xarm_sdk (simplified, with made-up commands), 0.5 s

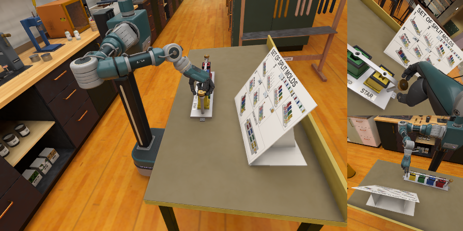R 466 -325 988, 0 -1 -100, 99 11 0, 42, tips 15 18 125, 24 75 126, 6 76 126, -10 41 66, -21 39 59. Base. Camera 592 -1074 1481, -27 73 -62, 96 23 -14
arm.set_servo_cartesian([465.6, -324.7, 987.7, -179.8, 0.6, 96.5])
arm.set_gripper_position(369)
arm.move_thumb(14.6, 18.4, 124.7)
arm.move_index(23.7, 74.7, 125.6)
arm.move_middle(6.2, 75.6, 125.9)
arm.move_ring(-10.1, 40.6, 65.7)
arm.move_little(-21.2, 38.9, 59.3)
base.move(0.0, 0.0, 0.0)

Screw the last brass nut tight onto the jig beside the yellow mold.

arm.set_servo_cartesian([466.8, -325.3, 988.0, -179.7, 0.0, 147.1])
arm.move_thumb(14.1, 18.0, 124.7)
arm.move_middle(6.1, 76.2, 125.8)
arm.move_ring(-10.1, 40.7, 66.0)
arm.move_little(-21.0, 39.1, 58.7)
